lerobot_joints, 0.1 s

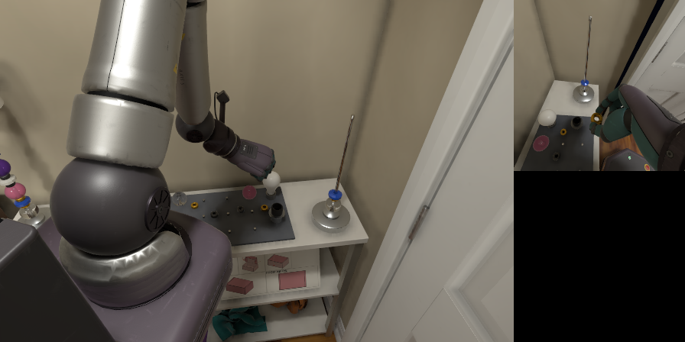R joints -3 40 8 129 75 -45 20, 463 -45 272, 42 5 -91, 12 -99 0, 10, tips 16 28 124, 15 64 125, 7 44 65, -10 41 58, -21 41 53. Torso joints 855. Base. Camera -117 -219 765, 74 23 -64, 30 -95 0
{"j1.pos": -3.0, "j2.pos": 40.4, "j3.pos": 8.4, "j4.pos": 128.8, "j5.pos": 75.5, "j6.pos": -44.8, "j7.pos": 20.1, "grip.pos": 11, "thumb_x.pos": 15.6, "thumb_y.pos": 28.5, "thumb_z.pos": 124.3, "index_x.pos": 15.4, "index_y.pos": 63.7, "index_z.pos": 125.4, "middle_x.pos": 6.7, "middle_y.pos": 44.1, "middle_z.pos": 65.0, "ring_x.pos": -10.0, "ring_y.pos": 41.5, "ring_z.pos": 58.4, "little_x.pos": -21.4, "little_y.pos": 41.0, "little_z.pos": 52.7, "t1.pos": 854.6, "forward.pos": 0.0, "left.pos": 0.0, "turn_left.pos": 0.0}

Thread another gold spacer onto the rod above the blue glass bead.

{"j1.pos": 2.2, "j2.pos": 32.1, "j3.pos": 5.9, "j4.pos": 125.1, "j5.pos": 86.7, "j6.pos": -40.6, "j7.pos": 3.7, "grip.pos": 0, "thumb_x.pos": 16.4, "thumb_y.pos": 35.1, "thumb_z.pos": 122.7, "index_x.pos": 16.3, "index_y.pos": 57.2, "index_z.pos": 123.6, "middle_x.pos": 6.6, "middle_y.pos": 44.1, "middle_z.pos": 65.3, "ring_x.pos": -10.4, "ring_y.pos": 41.4, "ring_z.pos": 58.8, "little_x.pos": -21.0, "little_y.pos": 40.8, "little_z.pos": 52.8, "t1.pos": 854.6, "forward.pos": -0.1, "left.pos": 0.0, "turn_left.pos": 0.0}
